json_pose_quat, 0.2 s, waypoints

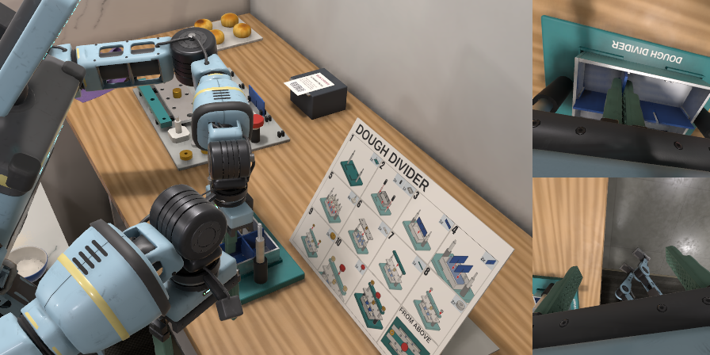R 468 -363 1058, 0 0 -100, -64 -77 0, 110. L 476 10 875, -4 -2 -100, -50 87 0, 2. Base. Camera 577 -953 1789, -2 79 -61, 100 2 -1
{"right": {"position": [0.468, -0.363, 1.058], "rotation": [0.001, 0.941, -0.340, 0.000], "gripper": 0.110}, "left": {"position": [0.476, 0.010, 0.875], "rotation": [0.023, 0.259, -0.966, 0.006], "gripper": 0.002}, "base": [0.000, 0.000, 0.000]}

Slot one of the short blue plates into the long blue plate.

{"left": {"position": [0.476, 0.010, 0.873], "rotation": [0.023, 0.259, -0.966, 0.005], "gripper": 0.016}}
